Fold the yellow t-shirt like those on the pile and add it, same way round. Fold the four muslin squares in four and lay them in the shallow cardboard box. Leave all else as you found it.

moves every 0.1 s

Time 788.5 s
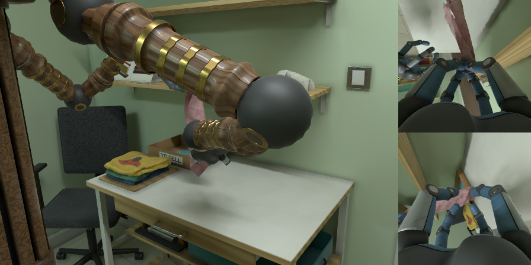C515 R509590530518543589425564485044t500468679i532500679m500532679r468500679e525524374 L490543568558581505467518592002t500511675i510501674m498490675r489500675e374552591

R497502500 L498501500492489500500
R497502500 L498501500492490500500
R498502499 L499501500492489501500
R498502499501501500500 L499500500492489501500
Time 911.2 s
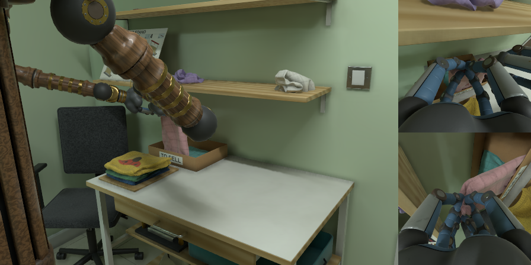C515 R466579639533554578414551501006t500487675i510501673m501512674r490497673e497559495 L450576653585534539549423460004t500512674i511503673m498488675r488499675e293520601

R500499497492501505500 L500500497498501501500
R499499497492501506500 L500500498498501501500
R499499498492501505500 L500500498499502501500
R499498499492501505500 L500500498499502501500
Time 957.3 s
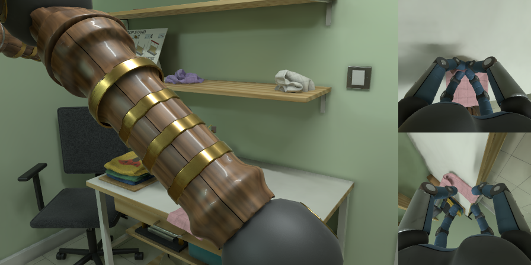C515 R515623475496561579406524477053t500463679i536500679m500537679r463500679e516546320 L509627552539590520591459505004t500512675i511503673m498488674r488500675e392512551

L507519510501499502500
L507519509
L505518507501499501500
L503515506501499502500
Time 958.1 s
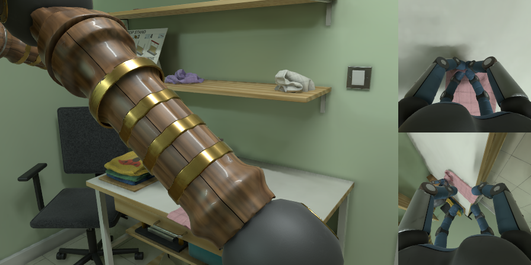C515 R515623475496561579406524477053t500463679i536500679m500537679r463500679e516546320 L514641558535591522593463506004t500512675i511503673m498488674r488500675e401520544

hold
L499499500
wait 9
Re502503501 Le503502499
Re502506500 L499498500e502503501
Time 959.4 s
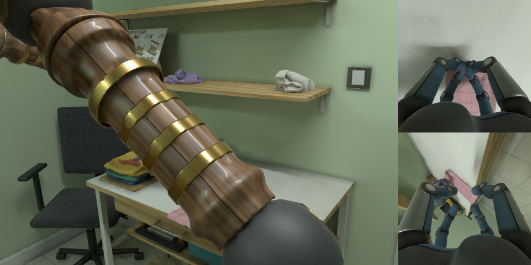C515 R515623475496561579406524477053t500463679i536500679m500537679r463500679e516547320 L514641558535591522593463506004t500512675i511503673m498488674r488500675e401520544

R499498500e503507500 Le501505502
Re504507500 Le500505502
Re505508500 Le500506503
Re505509499 Le500507503
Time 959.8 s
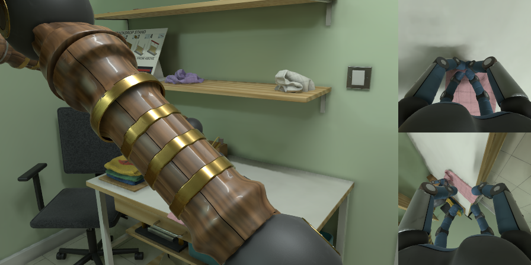C515 R515622475497561579406524477053t500463679i536500679m500537679r463500679e516550319 L514640558535591522593463506004t500512675i511503673m498488674r488500675e400522546

Re505510499 Le499508504
Re506511499 Le499508504
Re506512499 Le499508504
Re506512499 Le500508504
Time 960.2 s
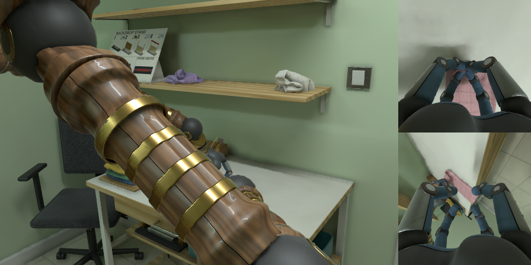C515 R515622475497562579406524477053t500463679i536500679m500537679r463500679e518556317 L514640558535591522593463506004t500512675i511503673m498488674r488500675e398524549

Re506512500 Le499509503
Re507511500 Le499509503
Re507511500 Le499509503
Re506512500 Le500509503
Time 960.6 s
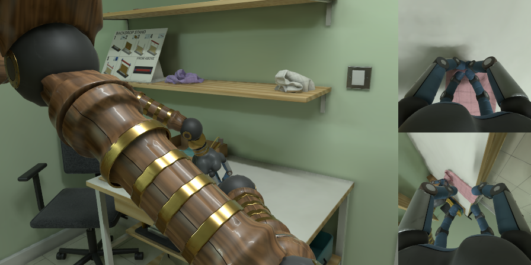C515 R515622474497562579406524477053t500463679i536500679m500537679r463500679e520561316 L514640558535591522593463506004t500512675i511503673m498488674r488500675e397528551

Re507511500 L499498499e500509502
Re507511501 Le500509502
Re507511501 Le500509502
Re507511501 Le500510502
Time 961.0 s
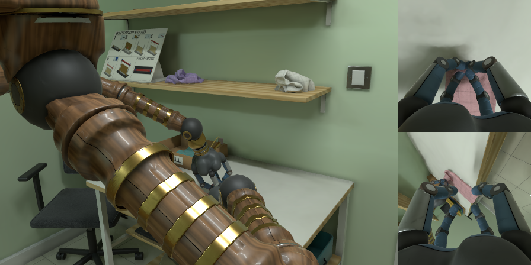C515 R515622474496562579406524477053t500463679i536500679m500537679r463500679e522566316 L514640558535591522593463506004t500512675i511503673m498488674r488500675e395531553

Re507511501 Le500510502
Re506510501 L499499500e500509501
Re505508501 L499500500e501507500
R498500500e505506502 Le502506500
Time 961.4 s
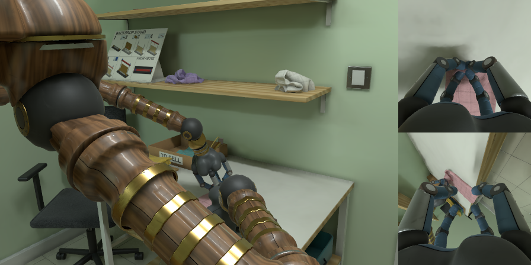C515 R515622475496561579406524477053t500463679i536500679m500537679r463500679e524571315 L514640558535591522593463506004t500512675i511503673m498488674r488500675e394534554

Re504505502 Le502506500
R499500500
Re502501502 Le502504499
hold
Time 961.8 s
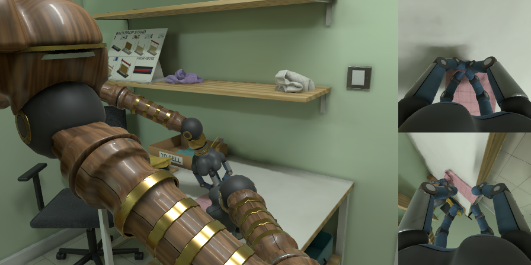C515 R515622475496561579406524477053t500463679i536500679m500537679r463500679e524572315 L514640558535591522593463506004t500512675i511503673m498488674r488500675e394535554

hold
hold
R495503501500500499500t500499500i501500500m500501500r499500500
R491506503501500498500t500498500i503500500m500502500r498500500
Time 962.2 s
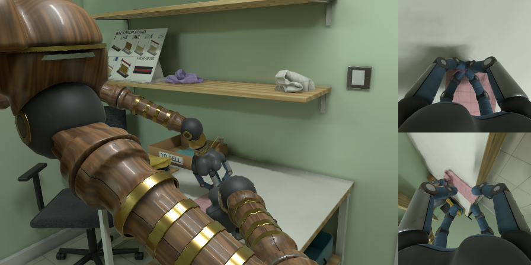C515 R514623475497561579406524477054t500463679i537500679m500537679r463500679e524573316 L514640558535591522593463506004t500512675i511503673m498488674r488500675e394535554

R487509506502501497500
R484511508502502496500t500498500i503500500m500503500r497500500
R482512508501502496500e486530509
R482512508501502497500t500498500i502500500m500503500r497500500e492522509
